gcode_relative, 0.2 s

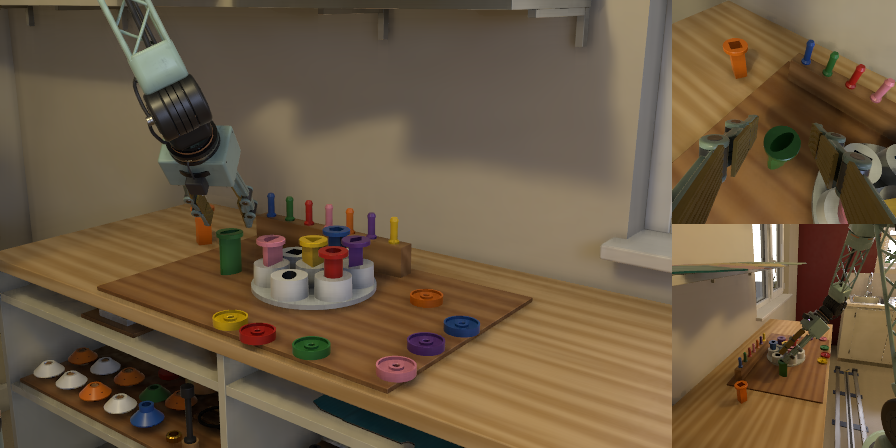R 483 -359 1013, 61 35 -71, 50 -86 0, 70. Base. Camera -573 -1493 1423, 75 61 -27, 63 -78 0

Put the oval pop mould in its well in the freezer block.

G91 G1 X1.2 Y0.1 Z-13.8 A0.1 B0.6 C0.4 S70.2
